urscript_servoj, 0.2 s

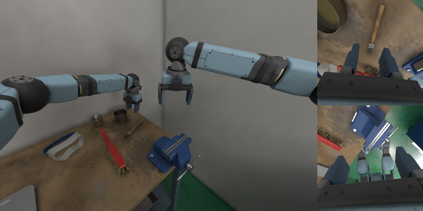R joints 98 20 -84 92 98 -98 72, 588 -44 315, 0 0 -100, 0 -100 0, 94. L joints 94 15 -109 53 99 -80 13, 792 174 141, 2 8 -100, -41 -91 -8, 42. Torso joints 306. Camera 158 3 549, 85 3 -52, 3 -100 0
servoj([1.7057, 0.3573, -1.4680, 1.5970, 1.7019, -1.7163, 1.2560]) # right
rq_move(0) # right
servoj([1.6368, 0.2643, -1.8998, 0.9319, 1.7357, -1.3924, 0.2246]) # left
rq_move(140) # left
set_torso([0.306])

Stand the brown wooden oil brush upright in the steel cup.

servoj([1.7089, 0.3574, -1.4657, 1.5969, 1.7050, -1.7193, 1.2566]) # right
servoj([1.5550, 0.1523, -1.9101, 0.7081, 1.8034, -1.4571, 0.0932]) # left
rq_move(122) # left
set_torso([0.303])
